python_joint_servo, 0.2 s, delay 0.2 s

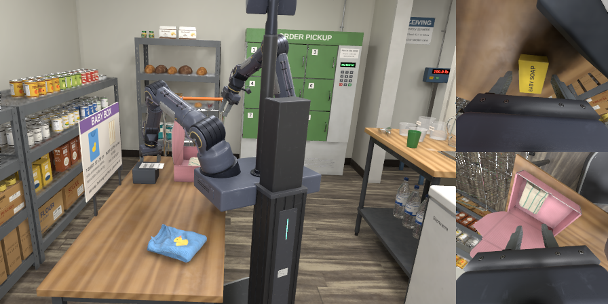R joints -78 36 -76 106 -143 -49 72, 463 -66 331, 32 25 -91, -94 -3 -34, 40. L joints 12 64 1 68 -33 36 18, 635 283 25, 21 2 -98, -12 99 0, 82. Torso joints 586. Base. Camera -1113 735 666, 84 -45 -30, -46 -89 4
right.servo_j([-1.353, 0.630, -1.319, 1.850, -2.501, -0.862, 1.259])
right.gripper.move(0.040)
left.servo_j([0.202, 1.121, 0.014, 1.179, -0.575, 0.629, 0.322])
left.gripper.move(0.082)
torso.move(0.586)
base.move(0.000, 0.000, 0.000)

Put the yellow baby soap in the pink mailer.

left.servo_j([0.203, 1.127, 0.014, 1.176, -0.574, 0.626, 0.322])
left.gripper.move(0.079)
